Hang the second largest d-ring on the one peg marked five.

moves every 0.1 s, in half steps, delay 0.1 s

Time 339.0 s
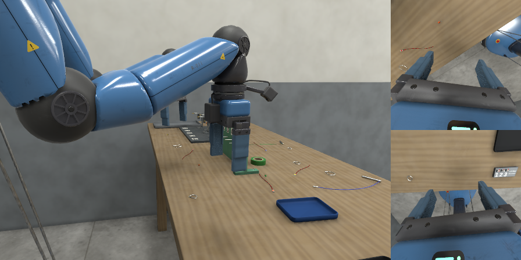C512 R517545384501600501534501406094e458509335 L481545498504600500444503417094e424508443

hold
B501500502
B505502509
L500500500 B509503518
B514505527
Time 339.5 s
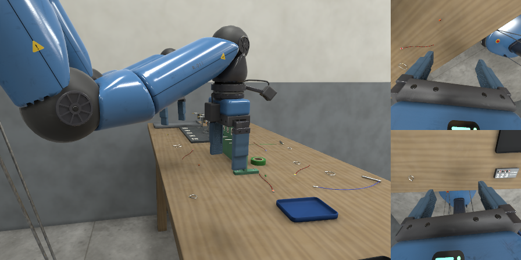C512 R517545387501600502536501407094e459509336 L479544500504600501446503416094e424508444

B518506535
B522508542
B525509548
B527510554
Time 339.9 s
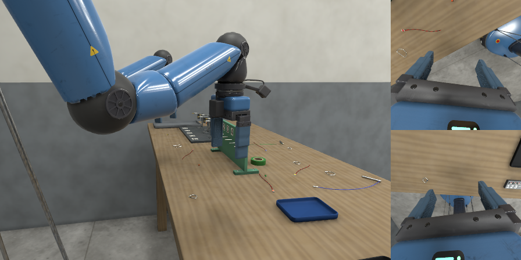C512 R521545407500600501547501412094e467509348 L469545515504600501456503410094e421508451

B529511559
B531512563
B533513566
B534513566
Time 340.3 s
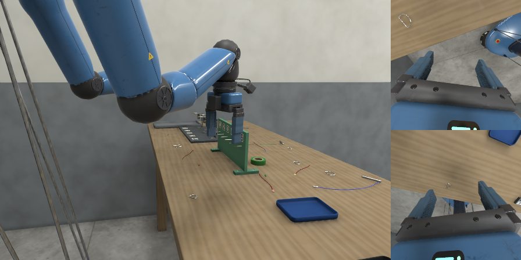C512 R520545439500600502562501422094e478509371 L449545535504600502473503404094e414508464

B534513566
B532513565
B531512562
B529511558
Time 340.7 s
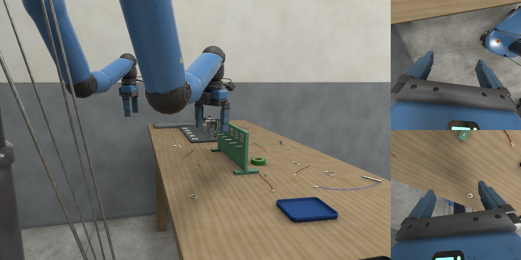C512 R512545475500600501577501436094e485509398 L424545554503600502493503400094e403508477

B527510553
B524509547
B520507541
B516506533
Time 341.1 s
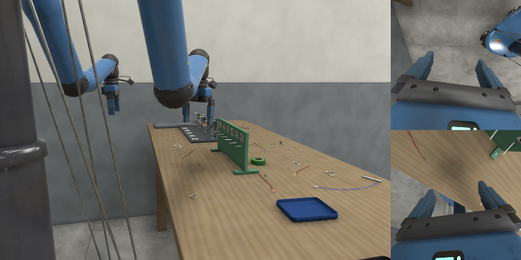C512 R501545500500600501586501449094e487509422 L401545564503600503509503400094e393508485

B513504525
B509503516
B504501507
hold
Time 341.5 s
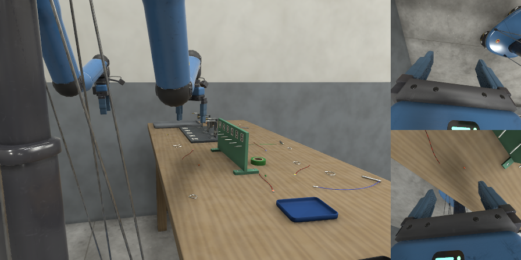C512 R496545510500600501589501455094e486509433 L391545568503600503516503401094e388508488

hold
hold
hold
hold
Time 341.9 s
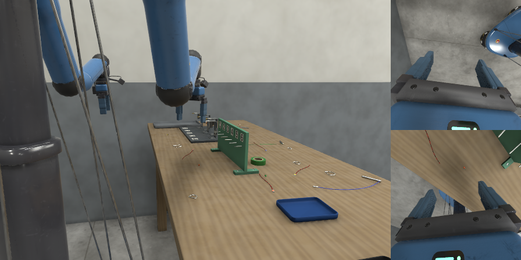C512 R496545509500600501589501455094e486509433 L392545567503600503516503401094e388508488

R523494514505508497468
R552486528510514494500
R576484533515520491500
R593486531516526488500
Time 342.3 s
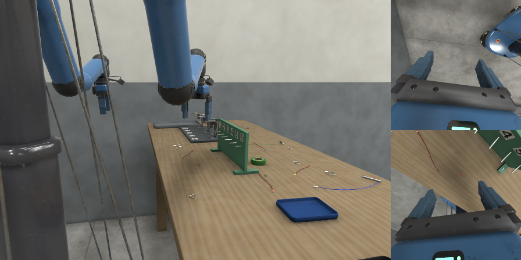C512 R503543514503600506586501449094e488509434 L392545568503600503516503401094e388508488

R602488527516528488500
R603490523514526487500
R603492517512526487500
R605492509512526487500
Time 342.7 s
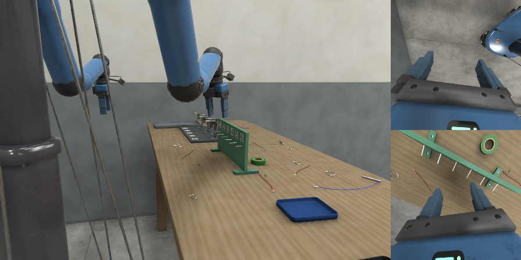C512 R523541519512598515575500434062e493507437 L392545567503600503516503401094e388508488

R607492502512524487500
R608492498510524484500
R606496491510524486500
R605496487510524486500
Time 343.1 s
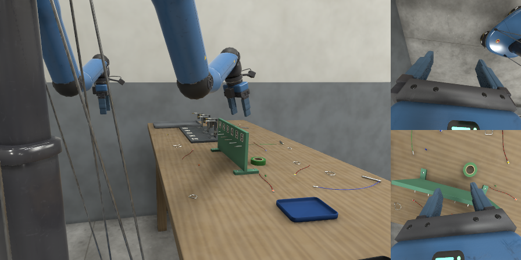C512 R550540520527594519559499419062e500505439 L392545567503600503516503401094e388508488

R604494482508524486500
R604494476506522485500
R603496471506522485500
R600496467506522485500
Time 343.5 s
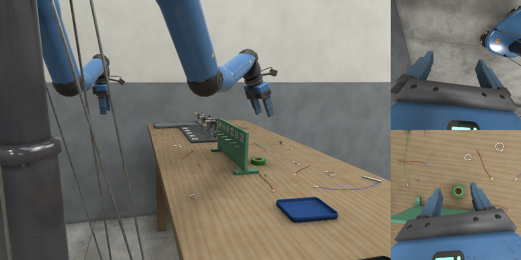C512 R573539515540590518544499410062e507503439 L392545567503600503516503401094e388508488

R597496462506520485500
R596496457506520485500
R595496453506520485500
R594498450504520486500
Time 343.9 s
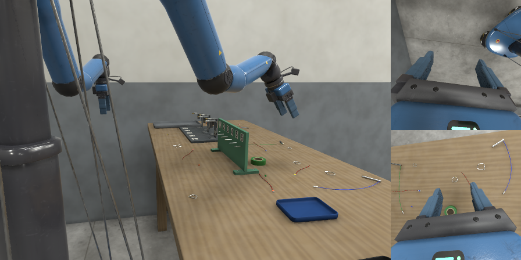C512 R595538506552584515529499404062e513501437 L392545567503600503516503401094e388508488

R591502448504518486500
R588502443504518486500
R585506438504518486500
R578508440502516486500
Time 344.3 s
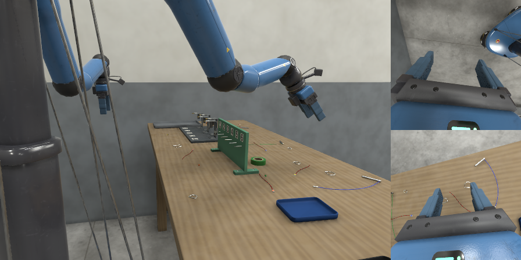C512 R616538494562578509514500401062e520499435 L392545567503600503516503401094e388508488

R559512449501512488500
R539514463502508492500
R520510480
hold
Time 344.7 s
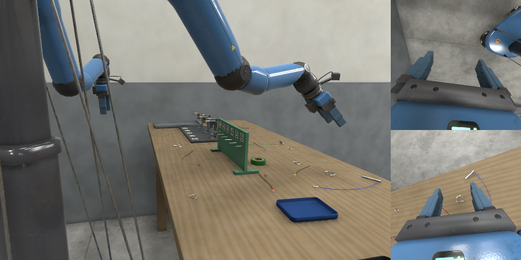C512 R627542484568574505506500400062e525498432 L392545567503600503516503401094e388508488

hold
hold
hold
hold
R500502500 L500502500
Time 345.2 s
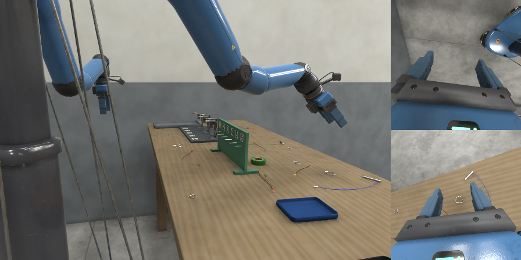C512 R628541484568573505506500400062e525498432 L392545567503600503516503401094e388508488

R500512500e498514499 L500512500e500514500
R500526500e498530499 L500528500e500530500
R498542499e498540499 L500540500e500540500
R500550500e500540500 L500550500e501542498
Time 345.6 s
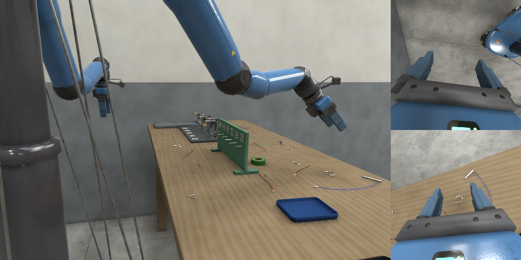C512 R628546484568573505506500400062e525501432 L392550567503600503516503401094e388511488

R500548500e500540500 L500550500e501542498
R500540500e500540500 L501542498e500540500
R500540500e500540500 L501538498e500540500
R500538500e500540500 L499538498e500540500
